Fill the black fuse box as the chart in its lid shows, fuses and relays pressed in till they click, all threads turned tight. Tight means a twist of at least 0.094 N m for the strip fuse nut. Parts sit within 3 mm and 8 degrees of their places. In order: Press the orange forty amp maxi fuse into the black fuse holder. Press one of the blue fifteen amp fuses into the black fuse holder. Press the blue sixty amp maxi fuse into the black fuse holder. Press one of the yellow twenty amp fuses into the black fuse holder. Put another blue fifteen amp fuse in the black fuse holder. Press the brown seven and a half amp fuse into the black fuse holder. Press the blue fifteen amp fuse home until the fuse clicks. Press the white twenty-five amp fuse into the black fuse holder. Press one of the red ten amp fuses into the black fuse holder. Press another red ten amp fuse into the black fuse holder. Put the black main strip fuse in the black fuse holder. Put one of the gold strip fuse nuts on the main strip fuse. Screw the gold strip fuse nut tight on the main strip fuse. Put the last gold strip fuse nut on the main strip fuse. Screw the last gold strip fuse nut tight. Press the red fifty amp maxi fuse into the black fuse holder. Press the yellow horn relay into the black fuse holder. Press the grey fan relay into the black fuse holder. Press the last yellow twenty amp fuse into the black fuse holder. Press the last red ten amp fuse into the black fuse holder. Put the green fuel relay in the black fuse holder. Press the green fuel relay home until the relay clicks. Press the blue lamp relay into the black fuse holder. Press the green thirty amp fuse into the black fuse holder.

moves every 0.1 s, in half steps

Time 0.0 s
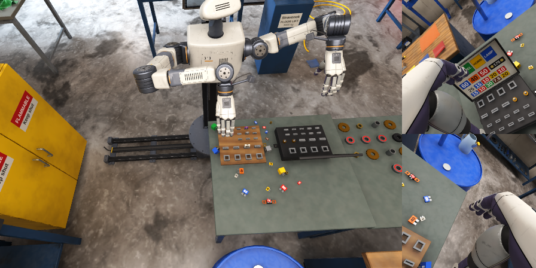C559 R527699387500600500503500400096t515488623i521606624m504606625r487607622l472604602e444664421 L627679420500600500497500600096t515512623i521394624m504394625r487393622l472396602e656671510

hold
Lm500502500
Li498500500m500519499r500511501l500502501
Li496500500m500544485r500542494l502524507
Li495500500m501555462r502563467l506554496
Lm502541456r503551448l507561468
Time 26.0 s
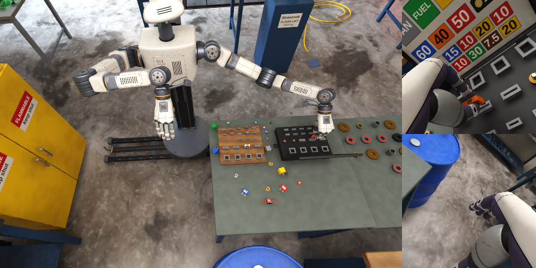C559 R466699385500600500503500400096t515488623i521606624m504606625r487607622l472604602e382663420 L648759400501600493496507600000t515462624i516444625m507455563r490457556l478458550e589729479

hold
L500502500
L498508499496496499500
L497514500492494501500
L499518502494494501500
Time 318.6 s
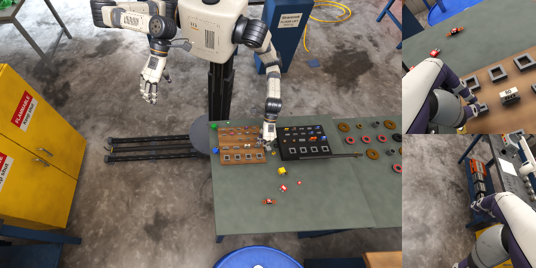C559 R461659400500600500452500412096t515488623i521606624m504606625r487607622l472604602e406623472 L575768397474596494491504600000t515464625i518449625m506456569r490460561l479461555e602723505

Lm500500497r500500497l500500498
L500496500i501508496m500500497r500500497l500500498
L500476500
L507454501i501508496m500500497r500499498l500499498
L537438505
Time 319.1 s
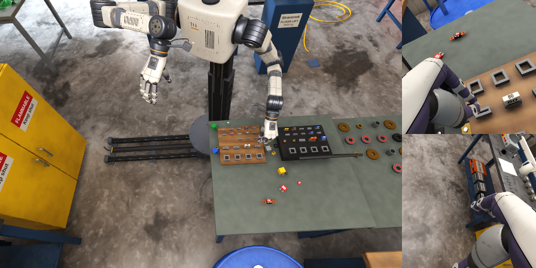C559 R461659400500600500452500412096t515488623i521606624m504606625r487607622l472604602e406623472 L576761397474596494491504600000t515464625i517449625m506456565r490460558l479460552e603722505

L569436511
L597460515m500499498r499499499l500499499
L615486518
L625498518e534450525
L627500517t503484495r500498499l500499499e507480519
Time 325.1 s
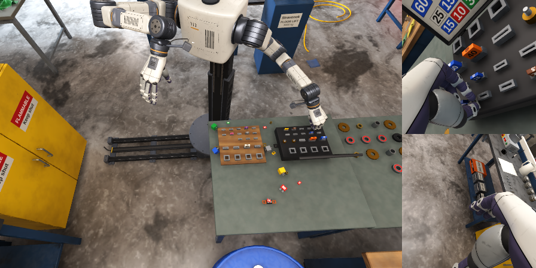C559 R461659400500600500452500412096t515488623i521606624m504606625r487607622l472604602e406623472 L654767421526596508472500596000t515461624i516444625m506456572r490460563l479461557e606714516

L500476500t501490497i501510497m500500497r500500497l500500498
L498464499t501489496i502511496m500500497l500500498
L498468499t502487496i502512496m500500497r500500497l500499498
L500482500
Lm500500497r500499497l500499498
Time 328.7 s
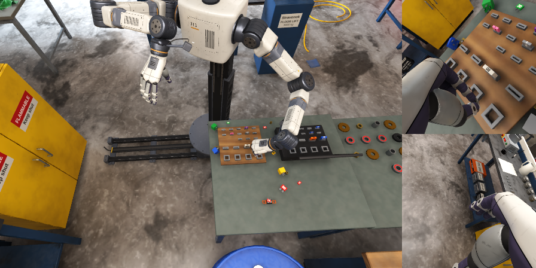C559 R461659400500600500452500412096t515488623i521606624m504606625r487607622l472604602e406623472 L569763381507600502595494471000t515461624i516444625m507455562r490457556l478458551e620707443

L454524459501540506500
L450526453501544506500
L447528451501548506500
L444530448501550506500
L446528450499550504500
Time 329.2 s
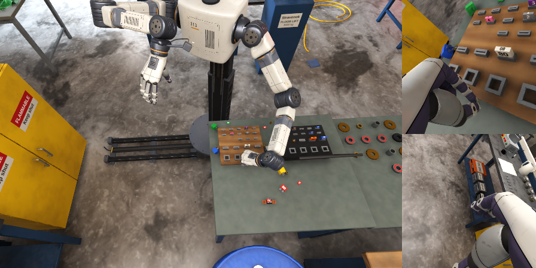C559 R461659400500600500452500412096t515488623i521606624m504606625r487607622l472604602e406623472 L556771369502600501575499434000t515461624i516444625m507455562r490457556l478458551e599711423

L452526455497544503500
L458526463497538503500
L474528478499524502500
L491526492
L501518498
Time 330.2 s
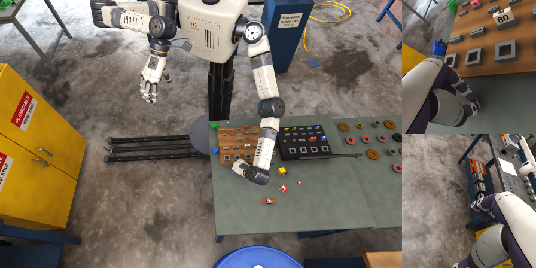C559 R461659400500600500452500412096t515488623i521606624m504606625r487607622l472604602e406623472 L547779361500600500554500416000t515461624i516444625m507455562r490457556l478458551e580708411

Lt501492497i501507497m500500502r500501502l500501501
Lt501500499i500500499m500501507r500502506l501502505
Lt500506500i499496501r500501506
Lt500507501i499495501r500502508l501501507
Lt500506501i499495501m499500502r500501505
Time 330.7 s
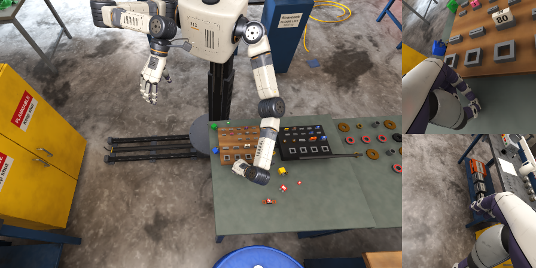C559 R461659400500600500452500412096t515488623i521606624m504606625r487607622l472604602e406623472 L547779361500600500554500416001t515465624i516441625m507456569r490459563l479461556e580708411

L500498500t500502500i500498500m499500502r500501503l500501502
L500486500m500500502r500500501l500500501
L500472500m500500502
L500464500m500500502
L500464500m500500502
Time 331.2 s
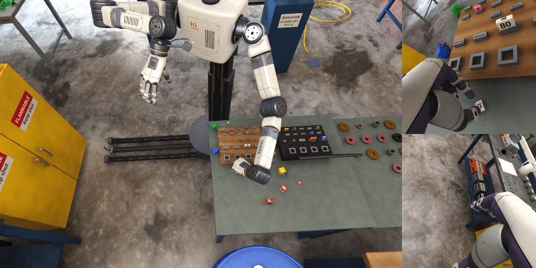C559 R461659400500600500452500412096t515488623i521606624m504606625r487607622l472604602e406623472 L547774361500600500554500416004t515467624i516439625m506456572r490460566l479461559e582708411

L501476498m500500502
hold
L500500500
hold
L500496500
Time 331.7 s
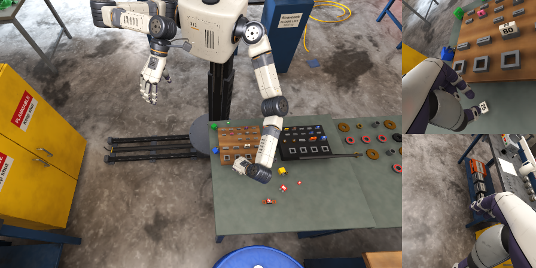C559 R461659400500600500452500412096t515488623i521606624m504606625r487607622l472604602e406623472 L547771361500600500554500416004t515467624i516439625m506456574r490460566l479461559e584707411

L500476500
L502456501499494502500
L503456503498472506500
L505466504497450510500
L507482504497438513500
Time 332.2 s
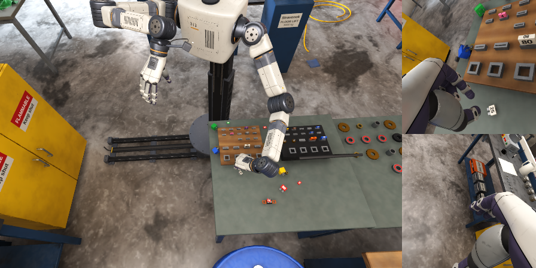C559 R461659400500600500452500412096t515488623i521606624m504606625r487607622l472604602e406623472 L548762361496600497573501432004t515467624i516439625m506456574r490460566l479461559e592708416

L509494505497436513500e563518555
L507500504498434514500t500496499i500505499m500500499r500500499l500500499
L506500502500434516500t500501500i499500500m500501500r500500501l501500500
L506502505500436516500t501495499i501505499r500500499
L506502505502436517500t500502500i500499500m500500501r500500501l500500501
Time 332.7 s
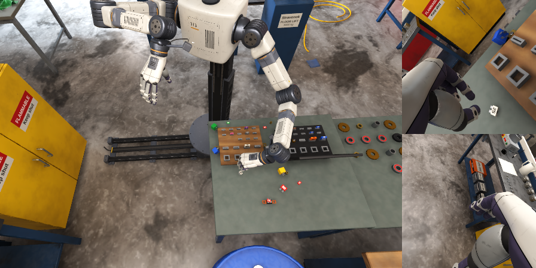C559 R461659400500600500452500412096t515488623i521606624m504606625r487607622l472604602e406623472 L549761362486599491598513486000t515465624i516442625m506457574r490460566l479461559e606714433

L506500505503436518500t501496499i501504499m500500499r500500499l500500499
L507500504506436518500t501492498i501508497m500500497r500500497l500500497
L507502504506436518500t501488497i502512496
L505502504507436519500m500500497r500500497l501500497
L505502504509438520500t499506502i499493503m500500502r500500502l500500502
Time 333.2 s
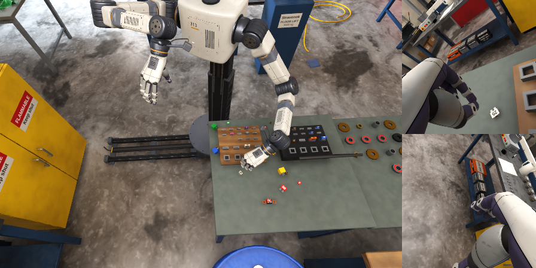C559 R461659400500600500452500412096t515488623i521606624m504606625r487607622l472604602e406623472 L551761363476596485585528544000t516459622i517448623m506457571r490460562l479461556e610721452

L506502505509438520500r500500502l500500502
L506500505511438522500l500500503
L505500504512438523500m500500502r500500502e459538568
L505502504513440522500m500500501
L505502504515440523500
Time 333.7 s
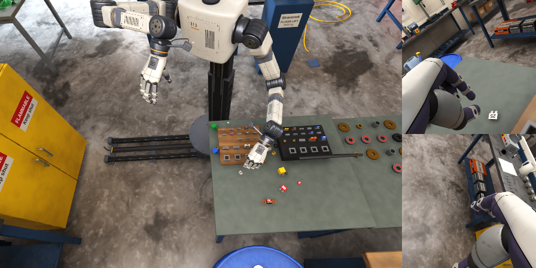C559 R461659400500600500452500412096t515488623i521606624m504606625r487607622l472604602e406623472 L552761363467592479541534584001t515465624i516441626m506457574r490460566l479461559e602730470

L505502504516440524500e407544555
L505502504518442525500e408536545
L505502504521442525500e431522533
L505502504521442525500e448514525
L505502504521444528500e453512518
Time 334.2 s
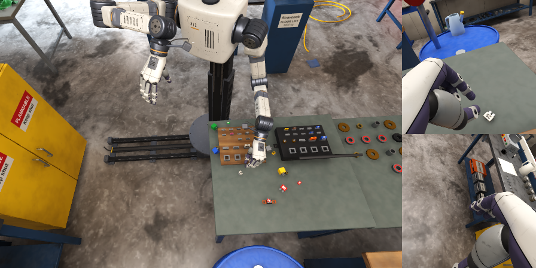C559 R461659400500600500452500412096t515488623i521606624m504606625r487607622l472604602e406623472 L553762365458587474484521596001t515465624i516441626m506457574r490460566l479461559e582738481

L506504502521444528500e457510511
L506516502522446526500e468506504
L503532503521454525500e482504500
L503546503513472516500e504500501
L503550500e523496501
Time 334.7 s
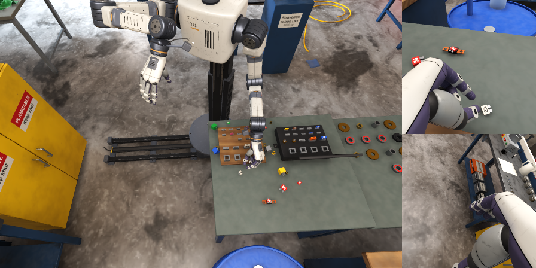C559 R461659400500600500452500412096t515488623i521606624m504606625r487607622l472604602e406623472 L554769365451582470447500585001t515465624i516441626m506457574r490460566l479461559e576739483

L503534500e520496498
L502514501500500500500e508498499
hold
hold
L480514486e504500483
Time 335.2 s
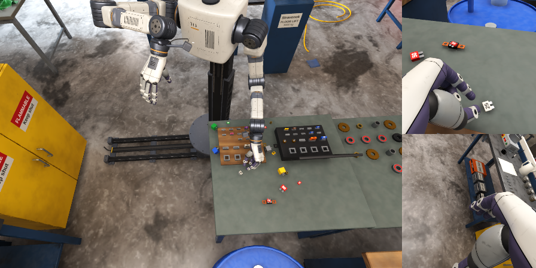C559 R461659400500600500452500412096t515488623i521606624m504606625r487607622l472604602e406623472 L554772365452582469447500585001t515465624i516441626m506457574r490460566l479461559e578738483

L465530476500498500500e508500468
L471538479e514498470
L485536490e518496481
L494522498
hold
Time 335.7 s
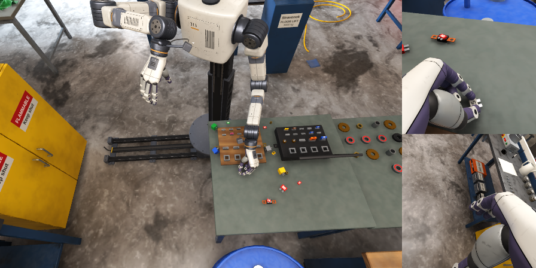C559 R461659400500600500452500412096t515488623i521606624m504606625r487607622l472604602e406623472 L548780361452582469446500584001t515465624i516441626m506457574r490460566l479461559e581738477

hold
Lt500495500i500506500
hold
Lt500495500i501507499
Lt500499500
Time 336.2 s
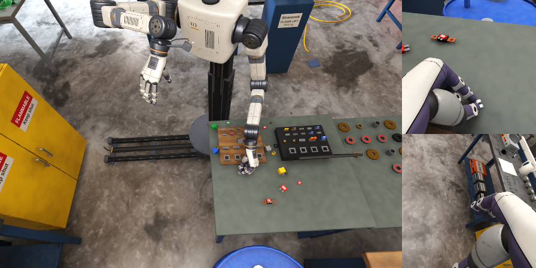C559 R461659400500600500452500412096t515488623i521606624m504606625r487607622l472604602e406623472 L548779361452582469446500584000t516462625i516446626m506457574r490460566l479461559e581738477

Lt500493498i501508498m500500499r500500499l500500499
Lt500488496i502513495m500500497r500500497l500500497
Lt501485494i503516493
L500494500m500500497r500500497l501499497e511498496
L500482500m500500497r500500497l501499498e519496495
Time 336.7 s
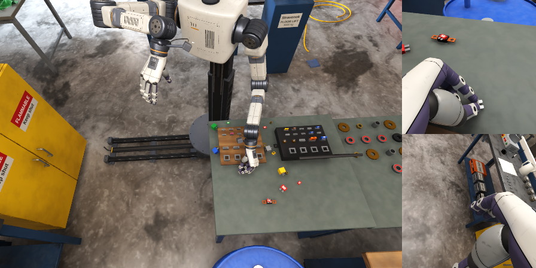C559 R461659400500600500452500412096t515488623i521606624m504606625r487607622l472604602e406623472 L548779361452582469446500584000t515462625i519448626m506457571r490460563l479460556e582738477

L501468498t501487496i500514495m500500497r500500497l501499498
L500464500t500491497i499509497m500500497r500500497l500500498
L500476500t501493498i500508498m500500497r500500497l500500498
L500490500m500500497r500499498l500500498
Lm500499498l500499499
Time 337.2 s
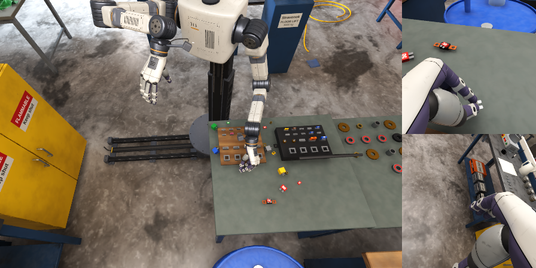C559 R461659400500600500452500412096t515488623i521606624m504606625r487607622l472604602e406623472 L549773361452582469446500584000t514462625i517448626m506457566r491460559l479460553e585737476

Lr499498499
Le508496496
Le534488487
Le559478476
Le569472467
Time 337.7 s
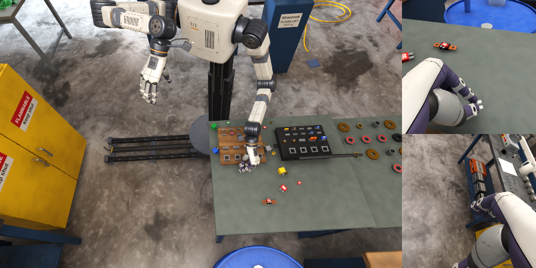C559 R461659400500600500452500412096t515488623i521606624m504606625r487607622l472604602e406623472 L548773361452582469446500584000t514462625i517448626m506456565r490458558l478459553e591735474

Le570466462
Le566462458
Le560460456
Le557458454
Le551456451
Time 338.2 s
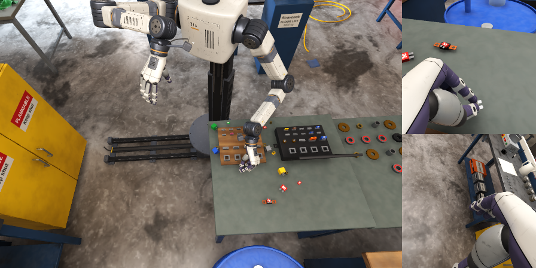C559 R461659400500600500452500412096t515488623i521606624m504606625r487607622l472604602e406623472 L549773361452582469446500584000t514462625i517448626m506456565r490458558l478459553e608725464

Le535464461
hold
hold
hold
L496498507495506496500
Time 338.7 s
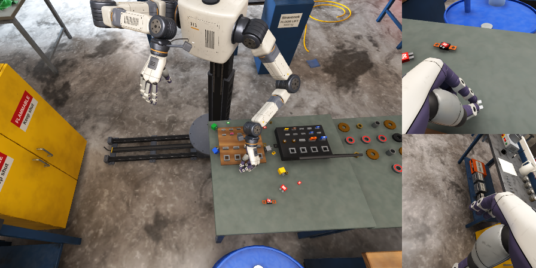C559 R461659400500600500452500412096t515488623i521606624m504606625r487607622l472604602e406623472 L548773361452582469446501584000t514462625i517448626m506456565r490458558l478459553e613720459

L493496515488512490500
L488494524480520483500
L483492530473524480500
L482490534471528476500
L481490536469530474500t501492497e507498535
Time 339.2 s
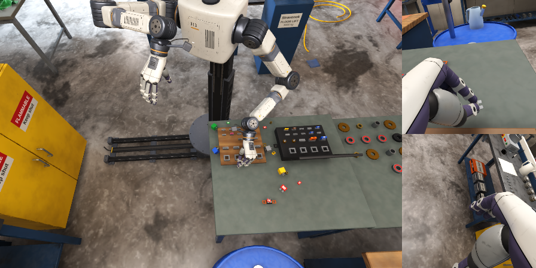C559 R461659400500600500452500412096t515488623i521606624m504606625r487607622l472604602e406623472 L545770368460583461468528591000t514462625i517448626m506456565r490458558l478459553e614721466

L482490534471530473500t501493498e508498530
L482490534472530471500e506498531
L481490536470530470500e507498529
L481490536472530469500e507494526
L481490536474530468500e509492520
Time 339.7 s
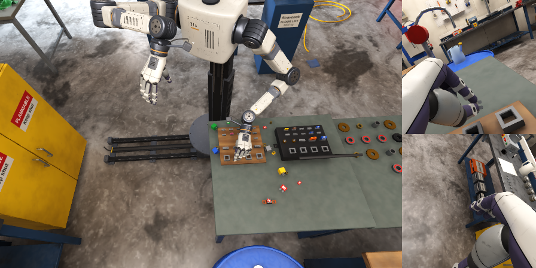C559 R461659400500600500452500412096t515488623i521606624m504606625r487607622l472604602e406623472 L540768377471581449505555584000t514462625i517448626m506456565r490458558l478459553e616720474

L482490534474530468500e511490515
L482492534476530467500e515488507
L482490534476528467500e516484500
L482490534477528465500
L482490534478528464500
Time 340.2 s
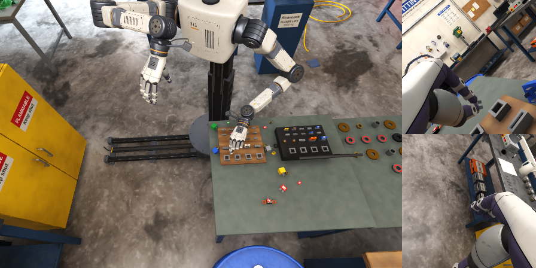C559 R461659400500600500452500412096t515488623i521606624m504606625r487607622l472604602e406623472 L535765386481576438544563564000t514462625i517448626m506456565r490458558l478459553e620716475

L482490534479528462500
L481492536479526462500
L481492536479526462500
L482492534481526461500
L482492532484526460500e517476457
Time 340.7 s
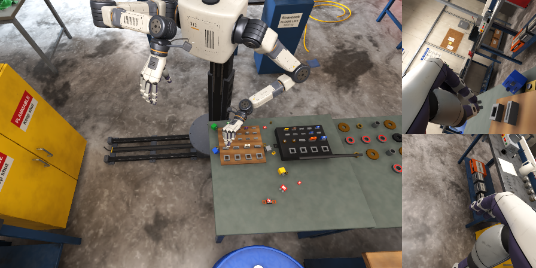C559 R461659400500600500452500412096t515488623i521606624m504606625r487607622l472604602e406623472 L531762395492569428578549539000t514462625i517448626m506456565r490458558l478459553e625711470

L483494530485524459500e513478453
L487504525483524458500e506484455
L490516518483524458500
L494526511486522457500
L496532505489518460500
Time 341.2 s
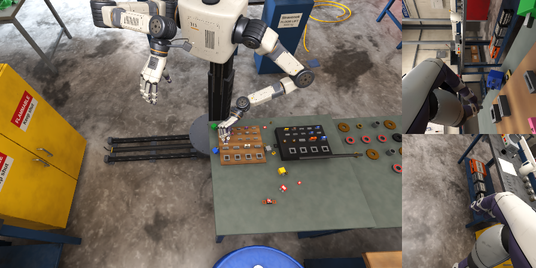C559 R461659400500600500452500412096t515488623i521606624m504606625r487607622l472604602e406623472 L528765400501560420597518515000t514462625i517448626m506456565r490458558l478459553e626707459

L499536502492512472500
L500534500496508483500
L500520500
L500506500500502497500
hold
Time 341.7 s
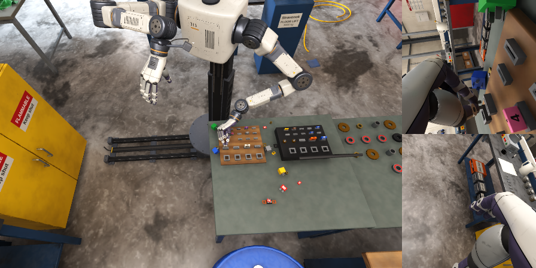C559 R461659400500600500452500412096t515488623i521606624m504606625r487607622l472604602e406623472 L528771400504557418599507510000t514462625i517448626m506456565r490458558l478459553e624709457

hold
L501510498
L503518497
hold
hold
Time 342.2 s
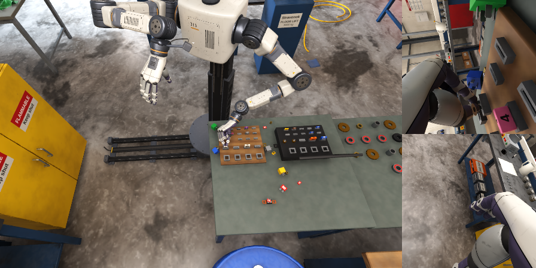C559 R461659400500600500452500412096t515488623i521606624m504606625r487607622l472604602e406623472 L528773399504557418599507510000t514462625i517448626m506456565r490458558l478459553e623710457

hold
L500504500
L500506500
L500506500t501496498i500503498m500500502r500500502l501500501
Lt501501499i499496499m500501506r500500504l500500502
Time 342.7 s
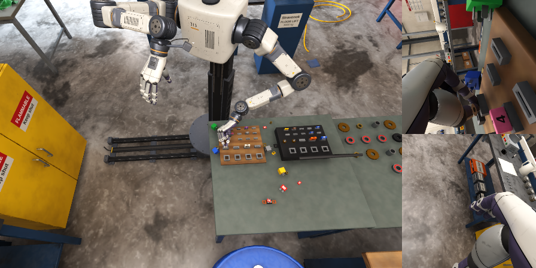C559 R461659400500600500452500412096t515488623i521606624m504606625r487607622l472604602e406623472 L528774399504557418599507510000t514463625i517448626m506456566r490458558l479459553e623710458

Lt501504500i498492500m500500506r500501504l500501503
Lt501505500i499491500m500500506r500500502l500501503
Lm500501503r500500502
Lt500502500i500497500m500500502r500500502l500500502
Lm500500501r500500502
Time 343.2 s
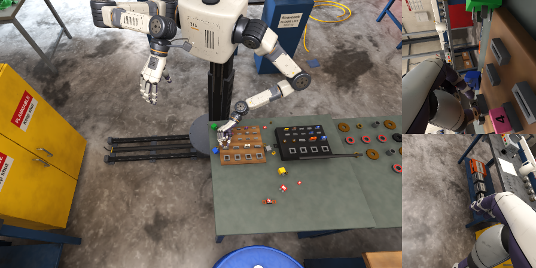C559 R461659400500600500452500412096t515488623i521606624m504606625r487607622l472604602e406623472 L528774399504558418599507510005t515468624i516439625m506456574r490459563l478460557e623711458

L500496500r500500502l500500502
L500480500502498501500
L501466498505496507500
L503470497515484520500r500501501l501501501
L502482494523472532500t500501500i499499500e503500515
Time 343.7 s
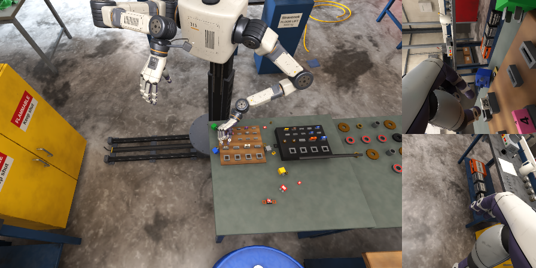C559 R461659400500600500452500412096t515488623i521606624m504606625r487607622l472604602e406623472 L529769399504564423597516519005t515468624i516439625m506456574r490459565l478460559e625708457

L501486493528466539500e498508522
L504488493531462541500
L504490493532458537500
L504490493532456534500
L502490491531454531500
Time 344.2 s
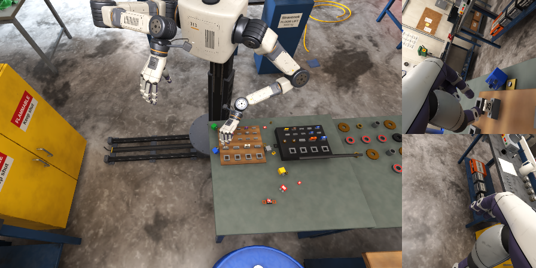C559 R461659400500600500452500412096t515488623i521606624m504606625r487607622l472604602e406623472 L530767398503584446572536559006t515469624i515438625m506456574r490460566l479461559e623712464

L502490491531452528500
L502490491531450526500e470534517
L502490491530450523500
L502490491532448518500
L502490491533448517500
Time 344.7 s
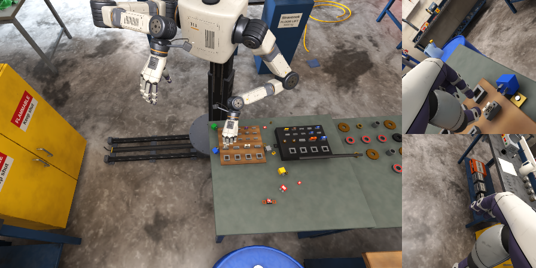C559 R461659400500600500452500412096t515488623i521606624m504606625r487607622l472604602e406623472 L530764397502596473528525593006t515469624i515438625m506456574r490460566l479461559e613722469

L502492491531448513500
L502494491529450509500e432544498
L502502494523460506500
L501510496516474503500
L501508498507488501500
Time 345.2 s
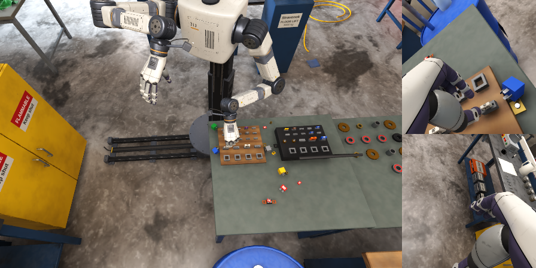C559 R461659400500600500452500412096t515488623i521606624m504606625r487607622l472604602e406623472 L530765396500600495492505600006t515469624i515438625m506456574r490460566l479461559e598731469

hold
hold
hold
L494520498500502497500
L488538495501502496500
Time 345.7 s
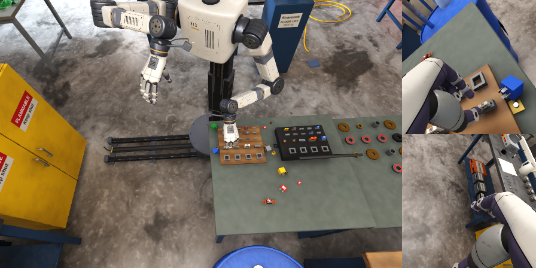C559 R461659400500600500452500412096t515488623i521606624m504606625r487607622l472604602e406623472 L530768396501600495493505600006t515469624i515438625m506456574r490460566l479461559e597732469

L490540497
L496532499
L499518502
L500506500
hold
Lt500495500i501505500
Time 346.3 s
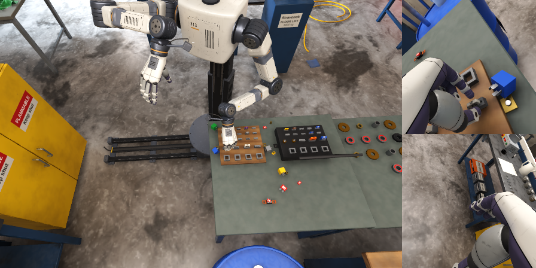C559 R461659400500600500452500412096t515488623i521606624m504606625r487607622l472604602e406623472 L529773396501600495493505600006t515469624i515438625m506456574r490460566l479461559e595733470

L500500500
Li501505500
Lt500496500i500505500
Lt500496500i500505500
Lt500496500i500505500
